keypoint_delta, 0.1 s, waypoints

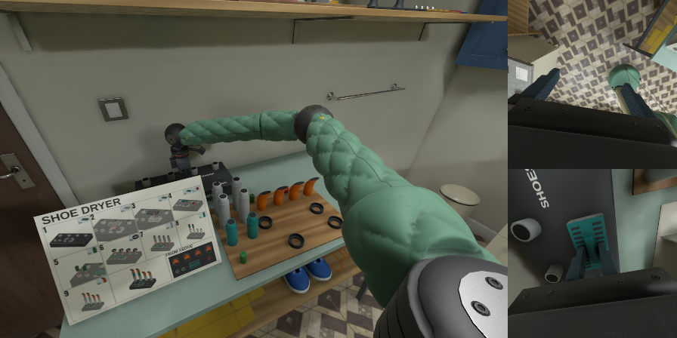R -288 550 761, 0 100 -1, 44 -1 -90, 24. L -832 125 -110, 0 100 0, 81 0 58, 110. Base. Head -35 33. Camera 665, 0 54 84, 100 -1 0

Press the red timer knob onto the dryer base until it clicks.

R508479501501499502501500502 L500500501499500500499500500 B500500500 E504500
